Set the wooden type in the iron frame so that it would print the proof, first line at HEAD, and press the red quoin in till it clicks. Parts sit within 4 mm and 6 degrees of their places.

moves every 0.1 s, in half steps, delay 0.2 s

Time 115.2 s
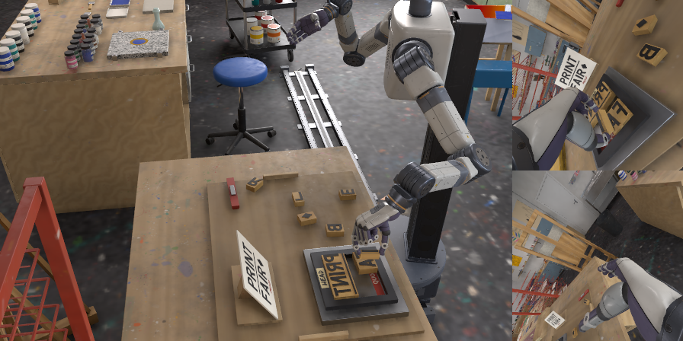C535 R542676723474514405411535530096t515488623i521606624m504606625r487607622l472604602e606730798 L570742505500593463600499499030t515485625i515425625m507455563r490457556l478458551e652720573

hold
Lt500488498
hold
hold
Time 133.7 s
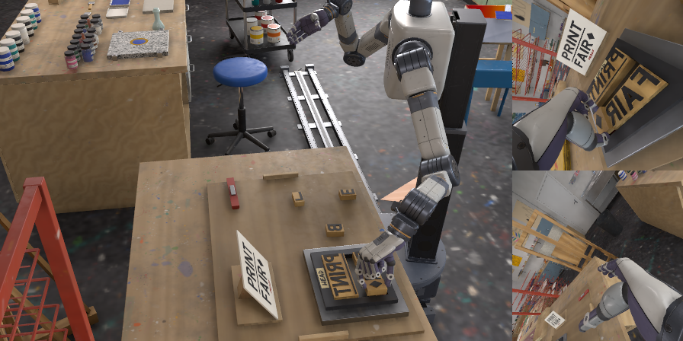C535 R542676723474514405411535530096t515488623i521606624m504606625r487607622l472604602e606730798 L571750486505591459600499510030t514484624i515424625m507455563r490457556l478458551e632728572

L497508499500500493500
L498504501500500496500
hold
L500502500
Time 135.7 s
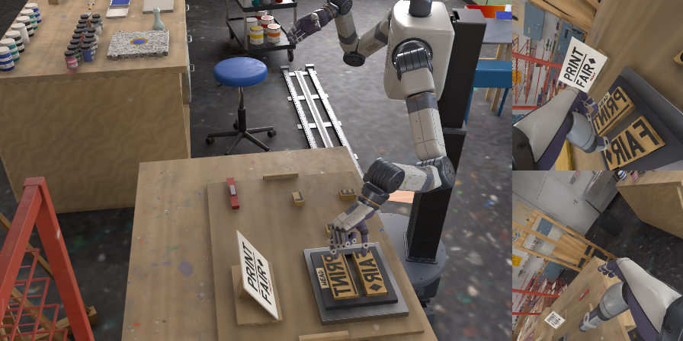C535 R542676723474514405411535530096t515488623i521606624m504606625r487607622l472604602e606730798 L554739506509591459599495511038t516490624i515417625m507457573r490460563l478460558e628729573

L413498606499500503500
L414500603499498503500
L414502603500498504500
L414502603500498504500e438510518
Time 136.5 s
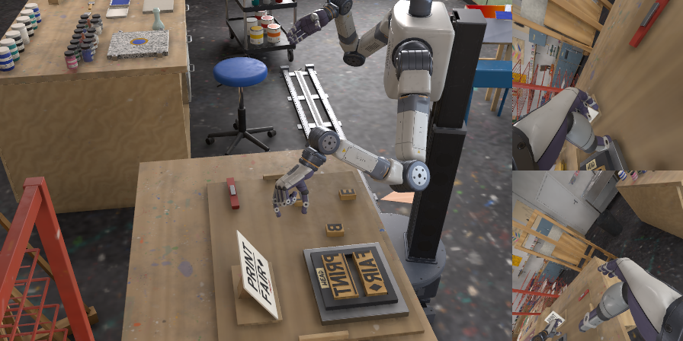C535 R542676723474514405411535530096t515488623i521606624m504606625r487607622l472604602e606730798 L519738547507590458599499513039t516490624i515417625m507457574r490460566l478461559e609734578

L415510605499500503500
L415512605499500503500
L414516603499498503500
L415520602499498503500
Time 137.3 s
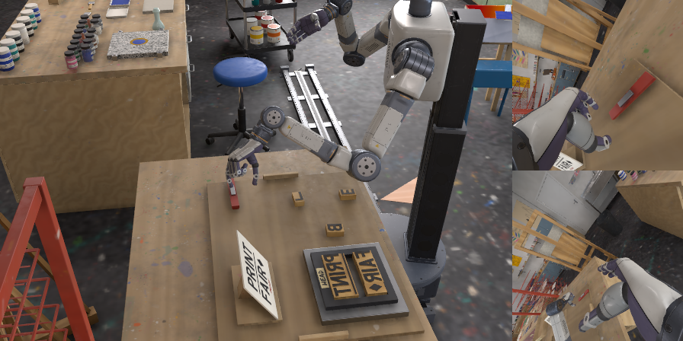C535 R542676723474514405411535530096t515488623i521606624m504606625r487607622l472604602e606730798 L484744587505590456599502516039t516490624i515417625m507457574r490460566l478461559e578735597

L486518516
hold
hold
hold
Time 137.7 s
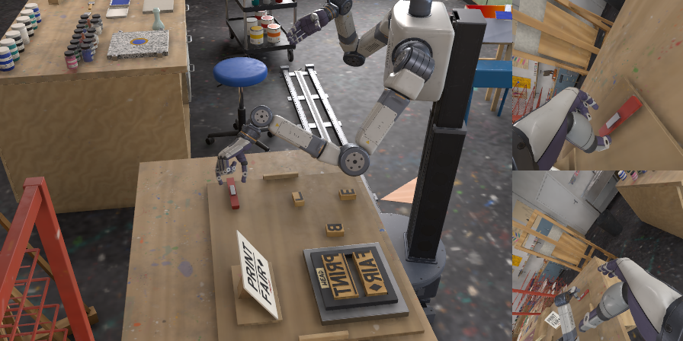C535 R542676723474514405411535530096t515488623i521606624m504606625r487607622l472604602e606730798 L477748596505590456599503516039t516490624i515417625m507457574r490460566l478461559e573736603

hold
L500506500t499495500i500505500
L500512500
L500518500t500495500i500505500
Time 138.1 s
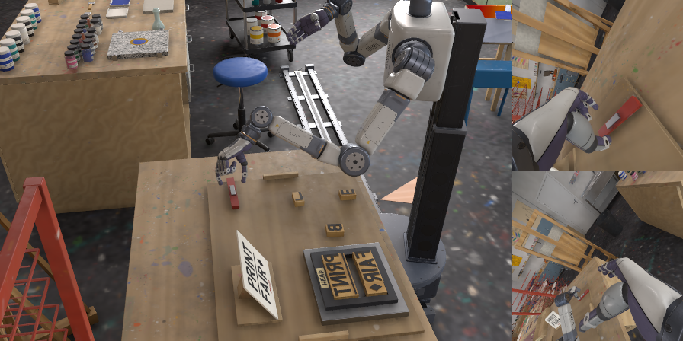C535 R542676723474514405411535530096t515488623i521606624m504606625r487607622l472604602e606730798 L477749596504590456599503516038t515490624i515417625m507457574r490460566l478461559e573736603

L500518500t500496500i500505500
L500518500t500496500i500505500
L502518499i500505500
L502520499t500496500i500505500
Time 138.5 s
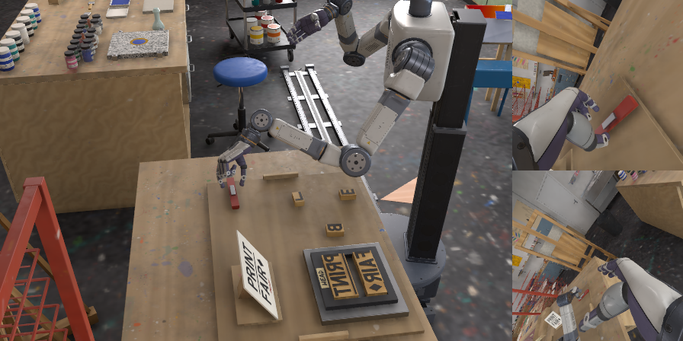C535 R542676723474514405411535530096t515488623i521606624m504606625r487607622l472604602e606730798 L477752596504590456599503516029t515484624i515424625m507457574r490460566l478461559e574736603

L500520500t500496500i500505500
L500518500t500496500i500505500
L500516500t500496500i500505500
L500514500t500496500i500505500
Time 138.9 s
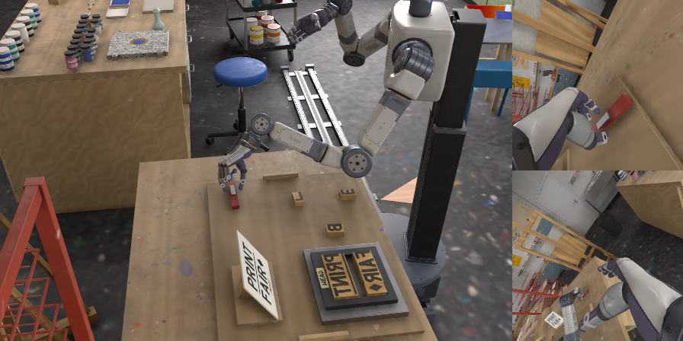C535 R542676723474514405411535530096t515488623i521606624m504606625r487607622l472604602e606730798 L477756596504590456599503516021t515479624i515430625m507457574r490460566l478461559e576737604

L500510500t500496500i500505500
L500506500t500496500i500505500
Lt500496500i500505500
Lt500496500i500500499
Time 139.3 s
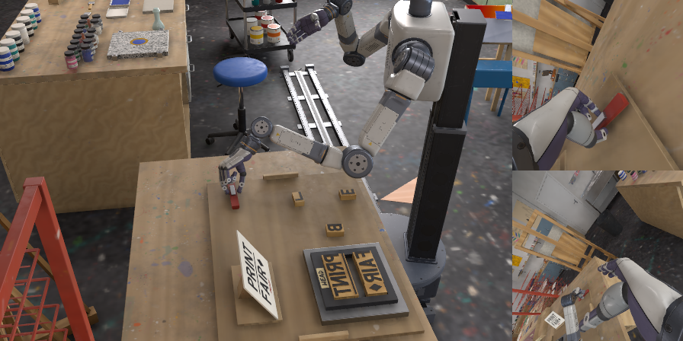C535 R542676723474514405411535530096t515488623i521606624m504606625r487607622l472604602e606730798 L477758596504590456599503516014t515475624i515436626m507457574r490460566l478461559e576738604

Lt500498500i500503499
Lt500494499i501508498m500500499r500500499l501500499
Lt501491498i502513497m500500497r500500497l501500497
Lt501490497
L502490499t501488497i502513497m500500497r500500497l501500497
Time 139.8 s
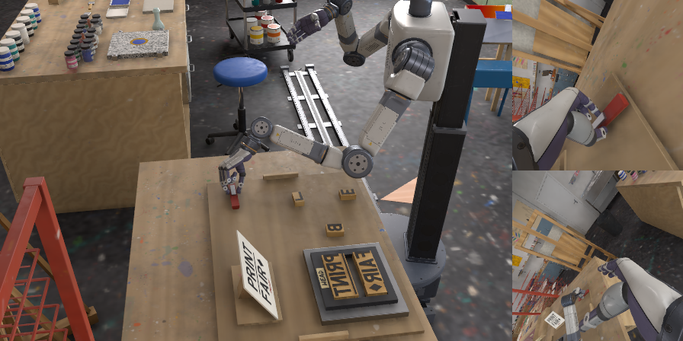C535 R542676723474514405411535530096t515488623i521606624m504606625r487607622l472604602e606730798 L477758596504590456599503516011t515473624i515438625m507457573r490460565l479461559e576738604

L502472499m500500497r500500497l501500498
L508448490i502512496m500500497l500500498
L523428476m500500497r500500497l500500498
L545424458
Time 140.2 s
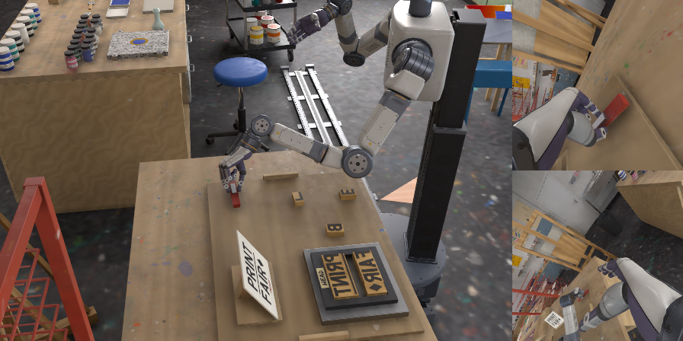C535 R542676723474514405411535530096t515488623i521606624m504606625r487607622l472604602e606730798 L477755596504590456599503516010t515473624i515439626m507457569r490460561l479461555e576738604

L566436440m500500497r500499497l500499498
L578456425500502500500
L584470419m500500497l500499498
L587480417
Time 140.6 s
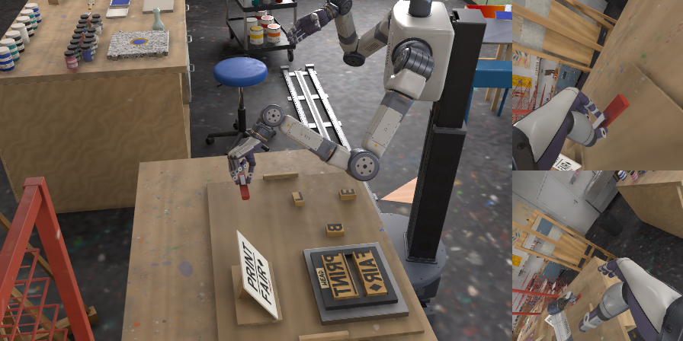C535 R542676723474514405411535530096t515488623i521606624m504606625r487607622l472604602e606730798 L487742587504590456599504516010t515473624i516439626m507457566r490460558l479460553e579736597

L587486417m500499498r500499499l500499499
L587490417500500500500
L587492417
L587496417r499498499
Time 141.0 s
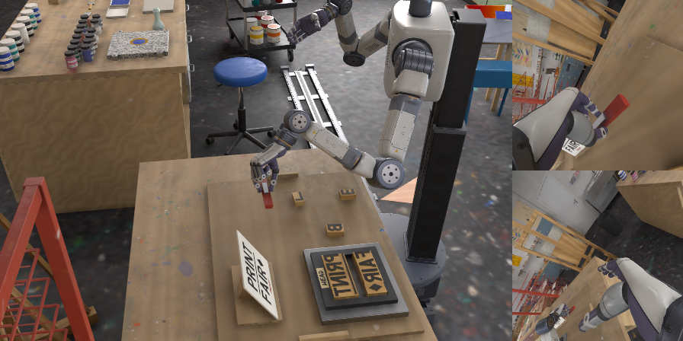C535 R542676723474514405411535530096t515488623i521606624m504606625r487607622l472604602e606730798 L505738570503590456599504515011t515473624i516439626m507456563r490459557l478459551e595736585

L587496417
L587498417499502498500
L587500417
L587502417
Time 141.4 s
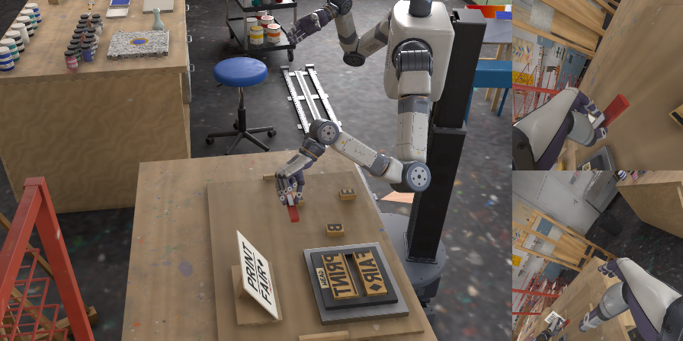C535 R542676723474514405411535530096t515488623i521606624m504606625r487607622l472604602e606730798 L523737554503590456599504515011t515473624i516439626m507455563r490457556l478458551e613736580

L587502417
L587504417500500500500
L587506417
L587508417
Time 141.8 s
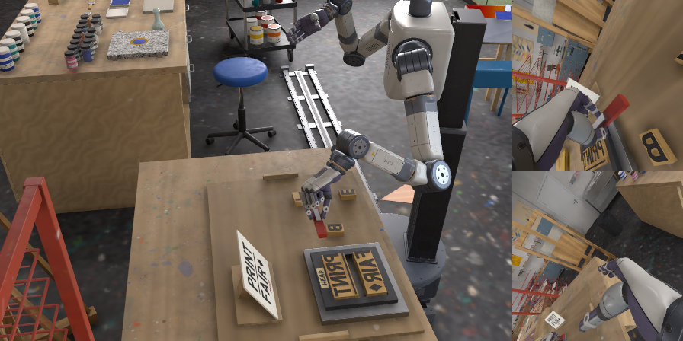C535 R542676723474514405411535530096t515488623i521606624m504606625r487607622l472604602e606730798 L541738537503590456599504514011t515473624i516439626m507455563r490457556l478458551e628736580

L587508417
L587512417e542492507
L587514417499502498500e535492504
L582518420t502487497i501511497
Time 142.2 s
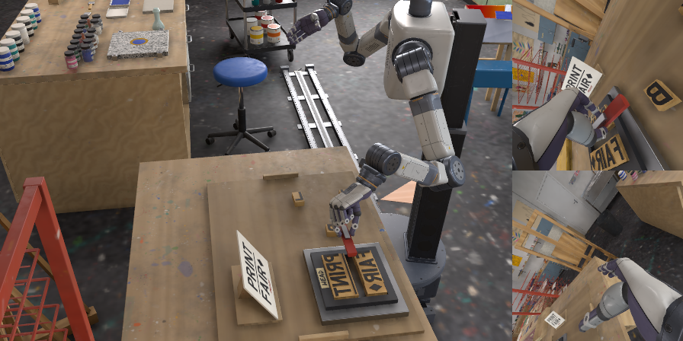C535 R542676723474514405411535530096t515488623i521606624m504606625r487607622l472604602e606730798 L558739521502590456599504513011t515473624i516439626m507455563r490457556l478458551e640735582

L578522425
L564524441500500500500
L547524459
L526518477
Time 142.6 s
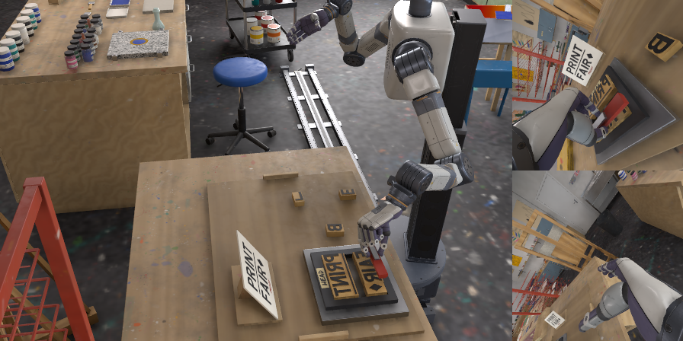C535 R542676723474514405411535530096t515488623i521606624m504606625r487607622l472604602e605730798 L575743505502590456599503512011t516473624i515439626m507456563r490457556l478458551e646733582

L508510490
hold
hold
hold
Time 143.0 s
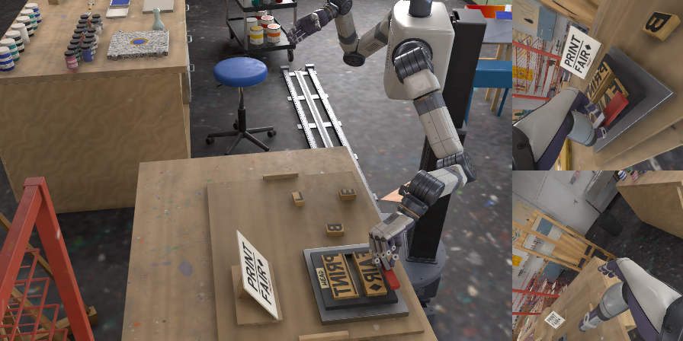C535 R542676723474514405411535530096t515488623i521606624m504606625r487607622l472604602e605730798 L580747501502590456599504512011t516473624i515439626m507456563r490457556l478458551e649732583

L501504502499502506500
L501510502497504511500
L503512501497504514500
L500508500497502511500
L496504500
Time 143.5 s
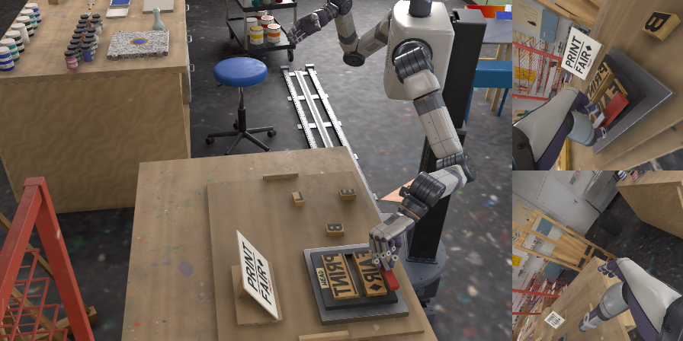C535 R542676723474514405411535530096t515488623i521606624m504606625r487607622l472604602e605730798 L579748501499589455599507511011t516473624i515439626m507456563r490457556l478458551e649734584

L490502499499500503500t500488497i502512496
L486500500
L483500499
L480500498
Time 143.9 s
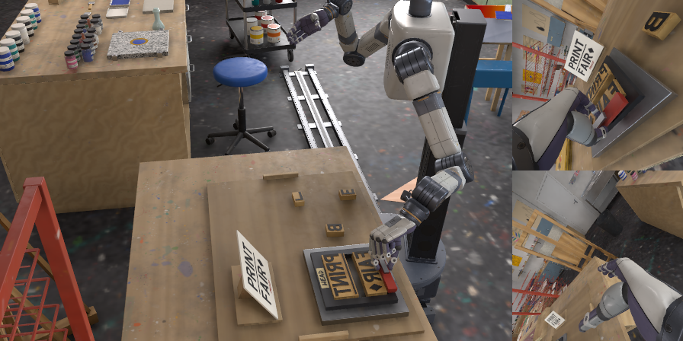C535 R542676723474514405411535530096t515488623i521606624m504606625r487607622l472604602e605730798 L579749501494589454599512510011t516473624i515439626m507456563r490457556l478458551e648735586

L480500498
L483500499
L488500500
L494502499500500507500
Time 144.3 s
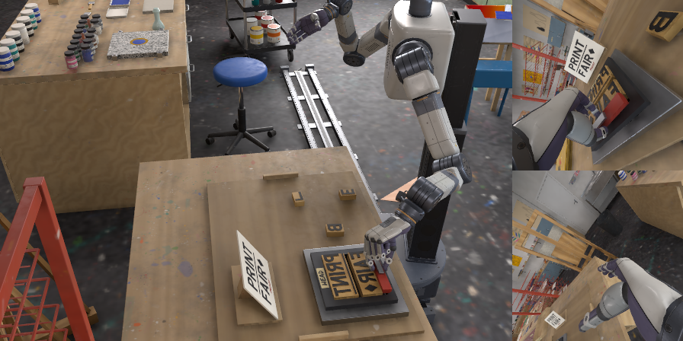C535 R542676723474514405411535530096t515488623i521606624m504606625r487607622l472604602e605730798 L575749501494588454599512510011t516473624i515439626m507456563r490457556l478458551e646735585

L500502500499500513500
L504504500497500518500
L506504501499500517500
L504502500500500512500
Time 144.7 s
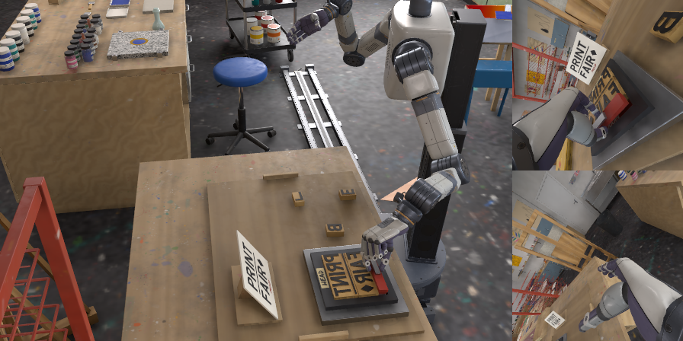C535 R542676723474514405411535530096t515488623i521606624m504606625r487607622l472604602e605730798 L573749500490588454598517510011t516473624i515439626m507456563r490457556l478458551e645736586

hold
hold
hold
Lt500494498i501506498
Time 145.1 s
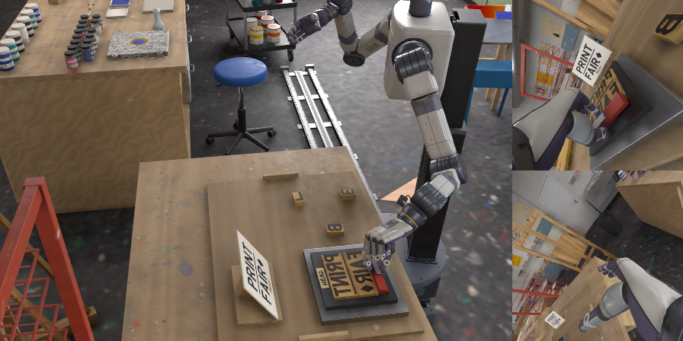C535 R542676723474514405411535530096t515488623i521606624m504606625r487607622l472604602e605730798 L574750500482586453596525510011t515473624i515439626m507456563r490457556l478458551e646738588

L500500500t500501500i500501500
L500496500t500502500i500498500
L500492500t500504500i499496500
L500488500501498502500t500508500i500490499m500500502r500501502l500501501
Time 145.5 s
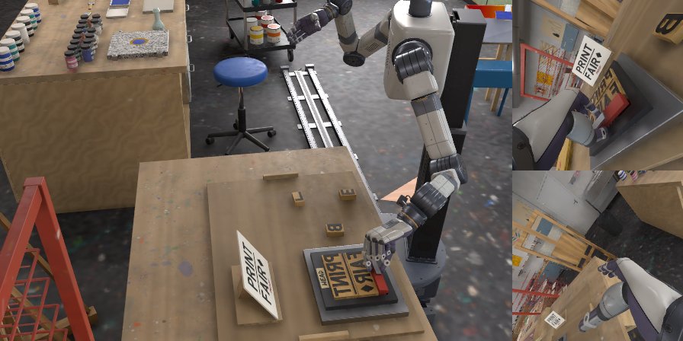C535 R542676723474514405411535530096t515488623i521606624m504606625r487607622l472604602e605730798 L574750500483587453596525510012t515474624i515437626m507456563r490457556l478458551e646738588

L502484499508494505500t500504500i500492500m500503504r501503503l500501503
L502482496525486513500t500501500i500495500m499501507r500502506
L503480493542476521500m499500506r500501504l501501506
L505484490552470527500m500499506
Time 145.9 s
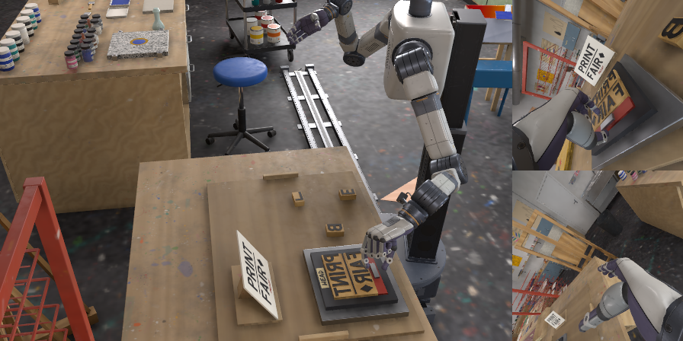C535 R542676723474514405411535530096t515488623i521606624m504606625r487607622l472604602e605730798 L574747500482588455596526513021t515480624i515429626m507457566r490459558l478459553e645738588

L505490490555470527500t500499500m500501503r500500502l500500503
L505494492545474524500m500500502r500500502l500500502
L504498495531482516500m500499502r500500502
L502500499517490508500r500500502
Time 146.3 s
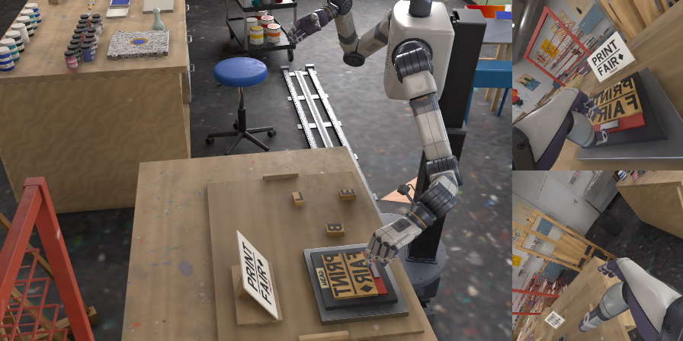C535 R542676723474514405411535530096t515488623i521606624m504606625r487607622l472604602e605730798 L575744500471594483585533542020t515478624i515428626m506457572r490460563l478460558e641737585

Lr500500502l501501501
Lr500500502
hold
hold
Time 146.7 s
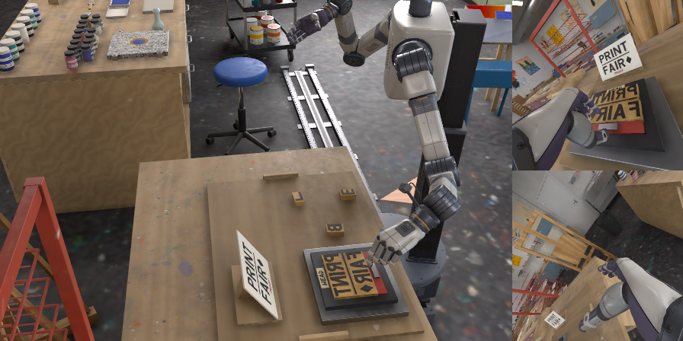C535 R542676723474514405411535530096t515488623i521606624m504606625r487607622l472604602e605730798 L575744500467594491580533551021t515478624i515428626m507456574r490460566l479461560e639737584

Lt504498500i500497500m500500501
Lt528484498i500479499m499498517r500501505l500500501
Lt548464485i504453490m497473545r498491535l499500514
Lt546446468i506439475m497421544r494449553l492479539
Lt519440457i509457477m499401513r493405530l483436536
Lt492451462i508479485m501420480r494413499l480423511
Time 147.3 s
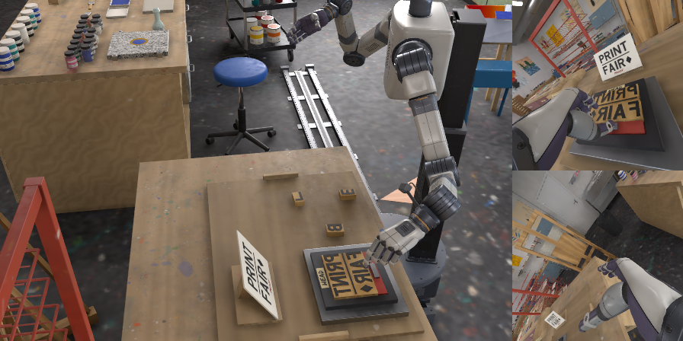C535 R542676723474514405411535530096t515488623i521606624m504606625r487607622l472604602e605730798 L575744500467594491580533550019t544463622i515405624m505453597r490461578l479462564e639737584

Lt488473479i506491492r499451482l488444490
Lt494492495i501499499m500490491r500486491l497480489
Lt499508507i494521517m499518513r501506504
Lt493522513i491554529m499573520r502546517l503520511
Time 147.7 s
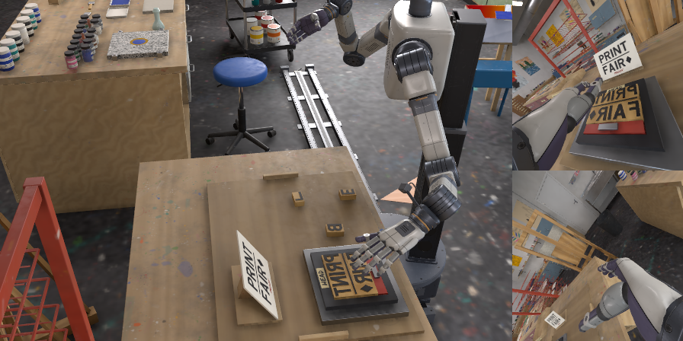C535 R542676723474514405411535530096t515488623i521606624m504606625r487607622l472604602e605730798 L575744500467594491580533550030t561399575i526360601m504349605r482365606l460387594e639737584

Lt482535511i492580521m501601486r505586496l511560506
Lt469542500i497566508m503580455r506583458l516573477
Lt472535493m502534454r506547451l512550459
Lt482521494i501511498l508516466
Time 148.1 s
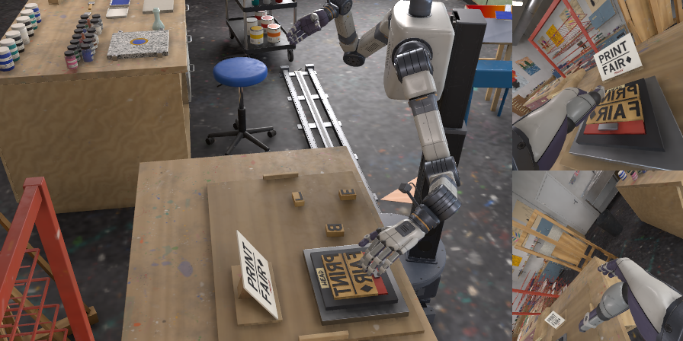C535 R542676723474514405411535530096t515488623i521606624m504606625r487607622l472604602e605730798 L575744500467594491580533550000t551419588i516411628m504422621r484413620l465411604e639737584

Lt492509498i500504499m500501493l503502487
Lt497502498i500504499m500500498r500500494l501500495
L500504500t498502499l501500497
L500514500i501503499
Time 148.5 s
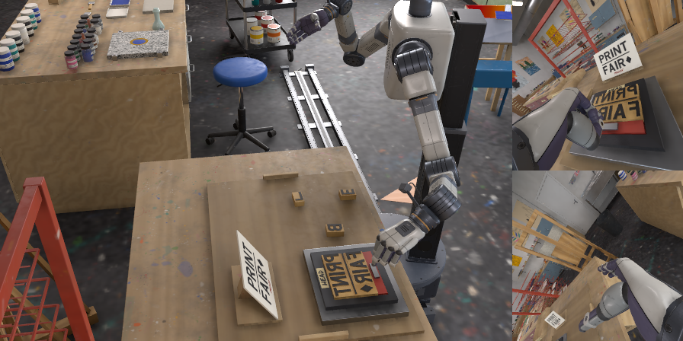C535 R542676723474514405411535530096t515488623i521606624m504606625r487607622l472604602e605730798 L575744500467594491580533550000t524453583i517447626m506456575r490460571l477461563e639737584

L500520500t498502499i500503499
L500522500t498501499l500500499
L500520500
L501520502
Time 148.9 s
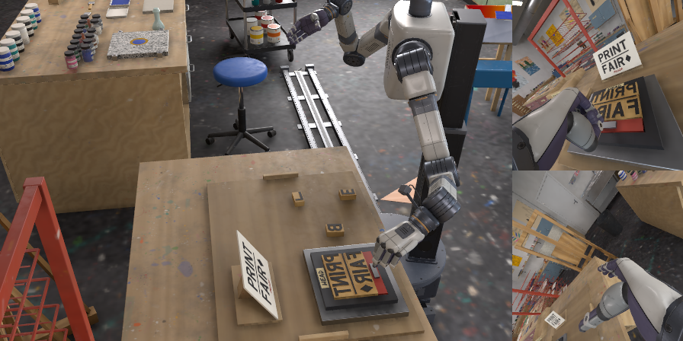C535 R542676723474514405411535530096t515488623i521606624m504606625r487607622l472604602e605730798 L575747500467594491580533550000t522455582i517452625m506456574r490460566l478461560e639738585

L500518500
L500518500499500498500
L500524500
L500530500
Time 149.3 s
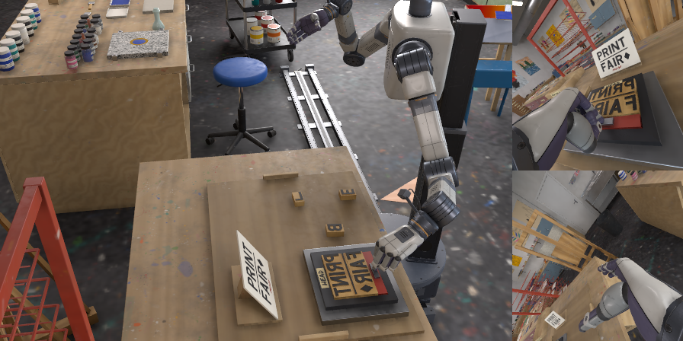C535 R542676723474514405411535530096t515488623i521606624m504606625r487607622l472604602e605730798 L575749500466594491580534550000t521456581i517452625m506456574r490460566l478461559e639739586

L499534498
L499538498
L499538498i500501500
L499538498
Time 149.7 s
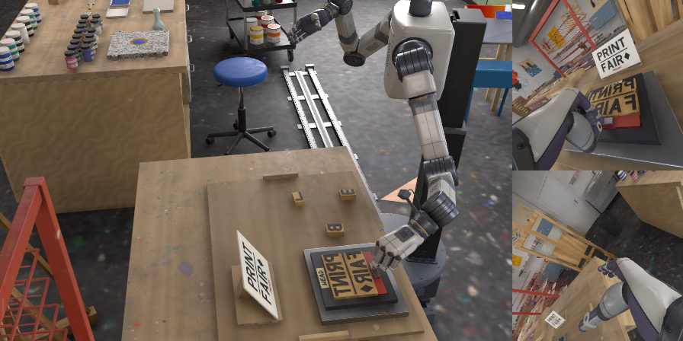C535 R542676724474514405411535530096t515488623i521606624m504606625r487607622l472604602e606730798 L575750500466593489579535550000t521456581i517451625m506456574r490460566l478461559e639739586

hold
hold
L499522498
L499506498i500499500e496500500
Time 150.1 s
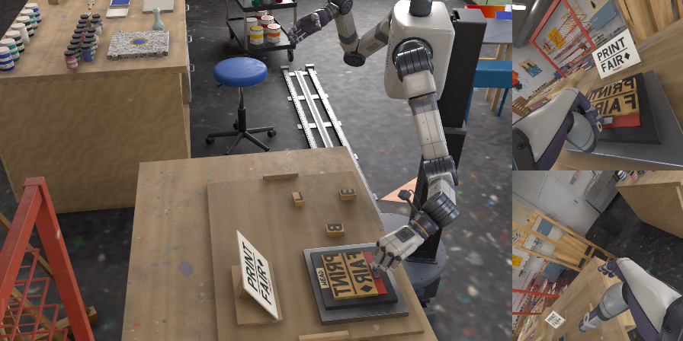C535 R542676724474514405411535530096t515488623i521606624m504606625r487607622l472604602e606730798 L575750500465593489579536550000t521456581i517452625m506456574r490460566l478461559e639739586

L498478501
L500448504
L506412513i500498501
L509398522i500498501
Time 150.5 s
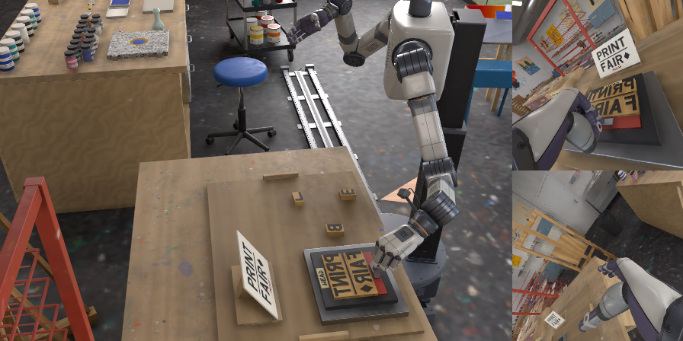C535 R542676722474514405411535530096t515488623i521606624m504606625r487607622l472604602e606730798 L575748500467594491580533550000t521456581i518454624m506456574r490460566l478461559e638739586

L509402530
L510414531
L511436533
L511454533
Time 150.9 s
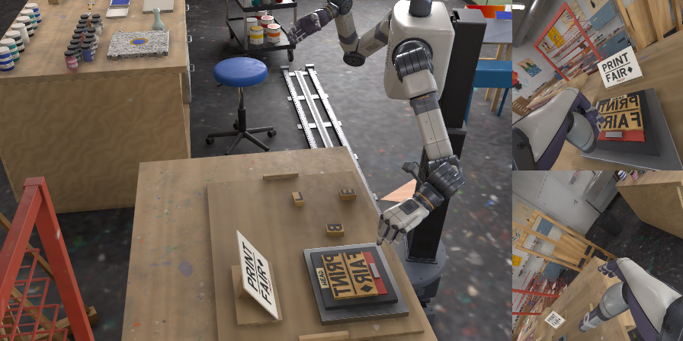C535 R542676723474514405411535530096t515488623i521606624m504606625r487607622l472604602e606730798 L576729505467594490580533550000t521456581i518452625m506456574r490460566l478461559e641735582

L511474529
L507488519
L504498510
hold
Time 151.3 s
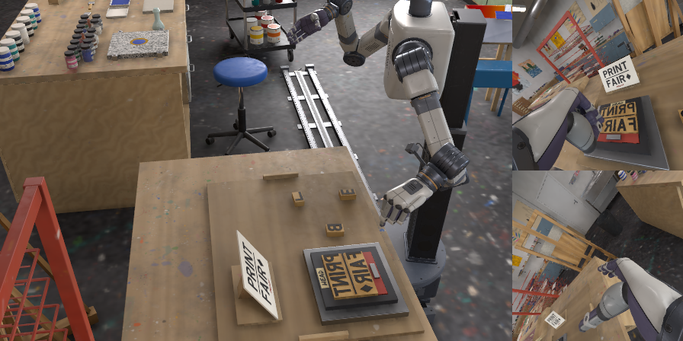C535 R542676723474514405411535530096t515488623i521606624m504606625r487607622l472604602e606730798 L579720511467594490580533550000t521456581i518452625m506456574r490460566l478461559e643734582

hold
hold
hold
hold
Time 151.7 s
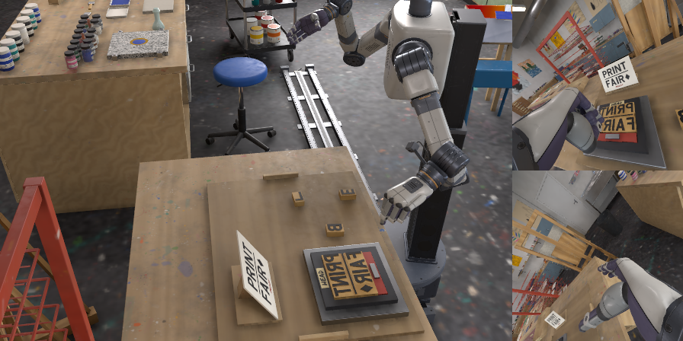C535 R542676723474514405411535530096t515488623i521606624m504606625r487607622l472604602e606730798 L579720511467594491580533550000t521456581i518452625m506456574r490460566l478461559e644734582

hold
hold
hold
hold
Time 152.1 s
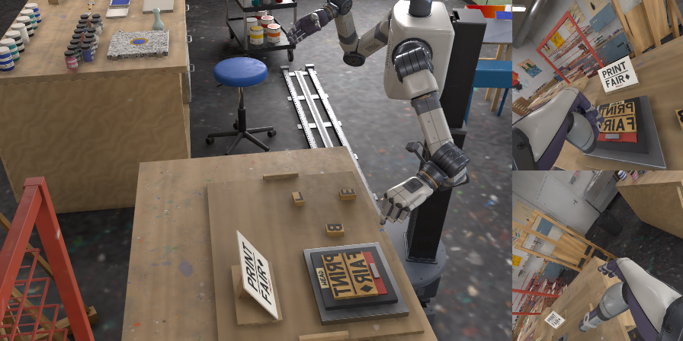C535 R542676723474514405411535530096t515488623i521606624m504606625r487607622l472604602e606730798 L579720511467594491580533550000t521456581i518452625m506456574r490460566l478461559e644734582

done
